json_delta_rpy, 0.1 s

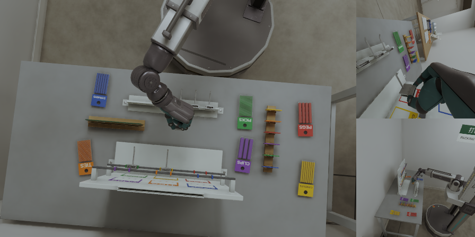R 671 28 922, 60 16 -78, -27 96 -1, 6, tips 15 27 122, 16 64 122, 7 32 72, -8 28 67, -17 30 58. Base. Camera 757 50 2066, -9 -3 -99, -34 94 0

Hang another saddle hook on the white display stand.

{"arm": {"position": {"x": 14.2, "y": 15.7, "z": 10.3}, "rotation": {"roll": -0.1, "pitch": 0.2, "yaw": 0.0}, "grip": 0.00}}
